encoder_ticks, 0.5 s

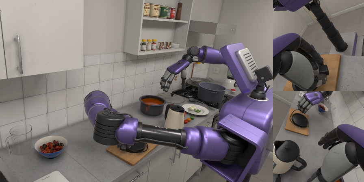R joints 126 54 -106 100 128 -64 -29, 697 -290 330, 0 0 -100, 33 94 0, 166, tips 26 -14 217, 37 177 219, 7 178 220, -22 179 213, -48 176 183. L joints 103 47 -107 86 139 -91 -104, 641 352 90, -9 -6 -99, 74 67 -11, 32, tips 26 -56 216, 38 -117 220, 7 -110 218, -22 -110 213, -48 -113 191. Torso joints 464. Camera -146 1219 875, 60 -72 -34, -74 -66 10
3486,2663,839,3189,3499,1318,1718,166,26,-14,217,37,177,219,7,178,220,-22,179,213,-48,176,183,3218,2586,832,3024,3635,1010,869,32,26,-56,216,38,-117,220,7,-110,218,-22,-110,213,-48,-113,191,464

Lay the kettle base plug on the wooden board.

3486,2663,839,3190,3499,1317,1719,165,26,-14,217,37,178,219,7,178,220,-22,179,213,-49,177,182,3220,2454,783,2912,3639,894,936,17,28,-67,213,37,-105,217,7,-110,218,-22,-110,213,-48,-113,191,465
